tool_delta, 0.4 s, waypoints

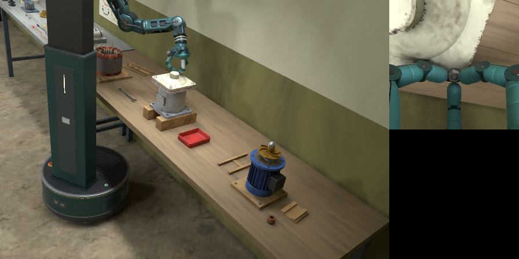R 16 762 1840, -1 100 0, -38 0 92, 15, tips 0 -18 136, 14 8 135, -11 6 136. Base. Camera 986, 7 51 86, 99 -13 0

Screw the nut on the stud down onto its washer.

R501499500501500459502t500500500i500500501m496502501 B500500500
